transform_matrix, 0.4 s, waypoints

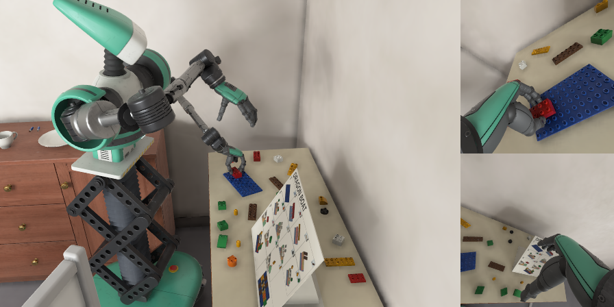R 429 41 1137, 0 0 -100, 100 0 0, 96, tips 15 -12 123, 21 106 124, 4 106 125, -13 107 122, -28 104 102. L 352 322 747, 1 0 -100, -73 -68 -1, 25, tips 14 -26 124, 24 -66 125, 6 -67 124, -10 -43 56, -22 -42 51. Base. Camera 719 -1123 1700, -23 84 -50, 97 25 -2
right matrix: 0.000 1.000 0.000 0.429 1.000 0.000 -0.003 0.041 -0.003 0.000 -1.000 1.137; gripper: 0.096; thumb: 0.015 -0.012 0.123; index: 0.021 0.106 0.124; middle: 0.004 0.106 0.125; ring: -0.013 0.107 0.122; little: -0.028 0.104 0.102
left matrix: 0.680 -0.733 0.014 0.352 -0.733 -0.680 -0.004 0.322 0.013 -0.008 -1.000 0.747; gripper: 0.025; thumb: 0.014 -0.026 0.124; index: 0.024 -0.066 0.125; middle: 0.006 -0.067 0.124; ring: -0.010 -0.043 0.056; little: -0.022 -0.042 0.051
base: 0.000 0.000 0.000

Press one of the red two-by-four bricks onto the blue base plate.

right matrix: 0.000 1.000 0.000 0.429 1.000 0.000 0.000 0.041 0.000 0.000 -1.000 1.137
left matrix: 0.679 -0.734 0.009 0.352 -0.734 -0.679 -0.004 0.322 0.009 -0.004 -1.000 0.747; gripper: 0.012; thumb: 0.015 -0.031 0.123; index: 0.023 -0.064 0.124; middle: 0.006 -0.066 0.124; ring: -0.010 -0.042 0.056; little: -0.021 -0.041 0.051
